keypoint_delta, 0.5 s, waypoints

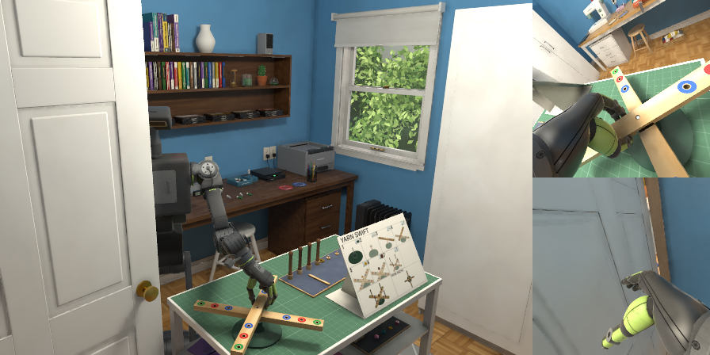R -653 351 1290, 67 50 -55, -47 -29 -83, 96, tips 15 -12 123, 21 106 124, 4 106 125, -13 107 122, -28 104 102. L -10 793 1237, -3 100 -5, -97 -1 26, 29, tips 17 -24 124, 25 -68 126, 7 -68 125, -10 -43 56, -22 -42 51. Base. Camera 886, 0 27 96, 100 -1 0

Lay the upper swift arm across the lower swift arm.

L499511497516500502488500510t505456479i496524492m498521491r500501501l501501501 B500500500
